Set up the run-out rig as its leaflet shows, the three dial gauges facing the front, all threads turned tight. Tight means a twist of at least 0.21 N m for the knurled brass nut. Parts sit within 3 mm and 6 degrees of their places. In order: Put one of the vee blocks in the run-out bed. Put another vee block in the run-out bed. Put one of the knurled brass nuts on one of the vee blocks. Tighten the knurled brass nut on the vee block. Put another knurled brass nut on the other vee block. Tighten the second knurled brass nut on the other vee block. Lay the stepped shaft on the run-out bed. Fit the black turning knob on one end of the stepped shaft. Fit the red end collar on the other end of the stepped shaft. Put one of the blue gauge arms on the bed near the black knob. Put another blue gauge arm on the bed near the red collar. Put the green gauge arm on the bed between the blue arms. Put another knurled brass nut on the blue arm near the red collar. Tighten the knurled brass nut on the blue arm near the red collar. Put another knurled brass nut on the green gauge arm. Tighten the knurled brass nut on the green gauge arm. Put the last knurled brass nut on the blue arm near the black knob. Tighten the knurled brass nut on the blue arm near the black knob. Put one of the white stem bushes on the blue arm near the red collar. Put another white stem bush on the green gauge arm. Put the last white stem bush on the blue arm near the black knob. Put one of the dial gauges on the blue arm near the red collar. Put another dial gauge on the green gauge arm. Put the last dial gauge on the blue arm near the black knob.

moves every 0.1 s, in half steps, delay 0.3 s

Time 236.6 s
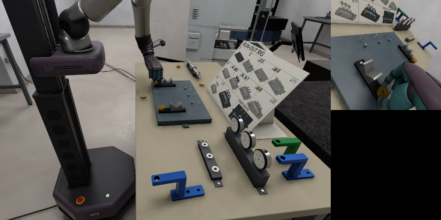C533 R492602475501600500554499416012t515527625i516563626m506545575r491541567l480539560e479488437

Rt494498500i505503500
Rt488502500i512499500
Rt484506500i515494500
Rt486508500i512492500
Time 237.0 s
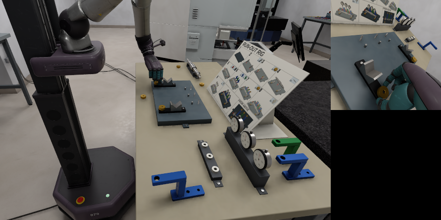C533 R492602475501600500554499416018t516523624i515567625m506545575r491541567l480539560e479488438

Rt496510500i504490499
Rt507514499i495487497
Rt514517497i491483494
Rt516511499i492487496
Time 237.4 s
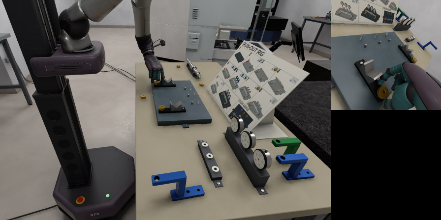C533 R492602475501600500554499416007t498530625i532560626m506545575r491541567l480539560e479488438

Ri493488495
Rt516511498i492488494
Rt515513497
Rt515514495i492486493
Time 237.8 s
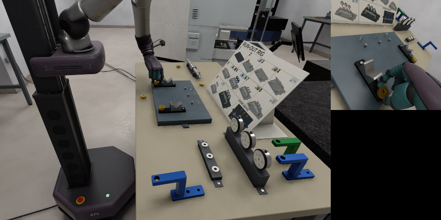C533 R492602475501600500554499416003t502533625i529557626m506545575r491541567l480539560e479488438

Rt514516494
Rt514517494i494485493
Rt513519494
R501502504i497483494
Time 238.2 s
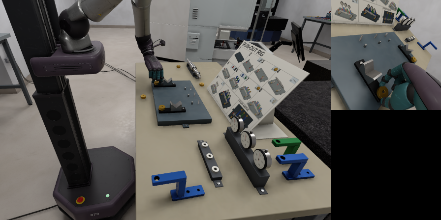C533 R492602475501600500554499416009t507528625i524561626m506545575r491541567l480539560e479488437

Rt504500499i496501500
Rt502497499i497504500
Rt501496500i500505500
Rt497497500i503503500
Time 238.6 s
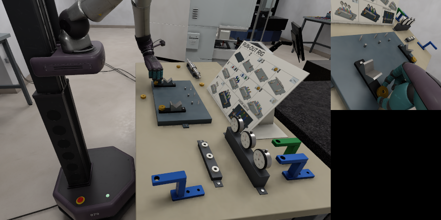C533 R492602475501600500554499416012t515527625i516563626m506545575r491541567l480539560e479488438

Rt490500500i509500500
Rt484504500i514495500
Rt484508500i514492500
Rt492509500i508491500
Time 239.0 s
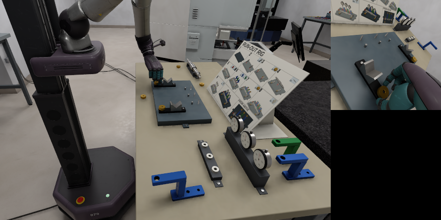C533 R492602475501600500554499416018t515523624i517568626m506545575r491541567l480539560e479488438

Rt503513500i499488498
Rt512516498i492484495
Rt514516497i490484493
Rt516510499i492488495
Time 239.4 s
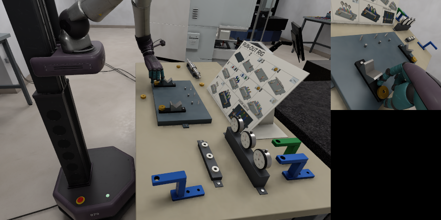C533 R492602475501600500554499416004t499532625i531557626m506545575r491541567l480539560e479488438

Rt516510498
Rt516511497i493487494
Rt515513496i492487493
Rt515515495i492486493
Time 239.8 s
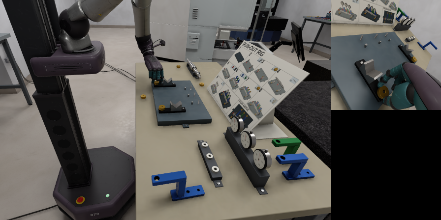C533 R492602475501600500554499416005t503532625i529557626m506545575r491541567l480539560e479488438

Rt514517494i493485493
Rt513518494i495484493
hold
Rt510520494i499482494
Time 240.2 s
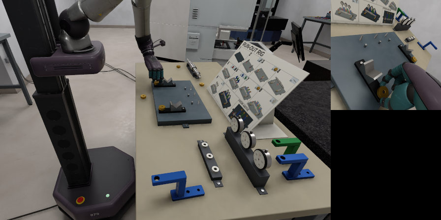C533 R492602475501600500554499416010t509528625i523561626m506545575r491541567l480539560e479488438

Rt502498500i497502500
Rt501495500i498505500
R503502503t499495500i500504500
Rt493498500i506502500
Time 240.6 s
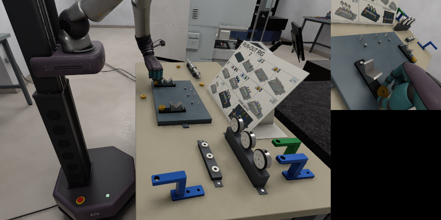C533 R492602475501600500554499416012t516527625i516564626m506545575r491541567l480539560e479488438

Rt487503500i513497500
Rt484507500i516493500
Rt488509499i511492499
Rt498511499i502490498
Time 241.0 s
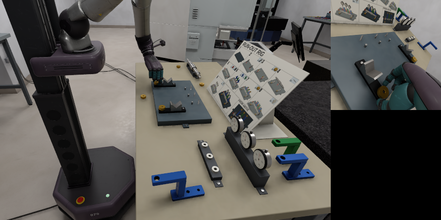C533 R492602475501600500554499416019t512523625i519568626m506545575r491541567l480539560e479488438

Rt509514498i494486496
Rt514516498i491483495
Rt516510499i492487496
Rt515510499i492488495
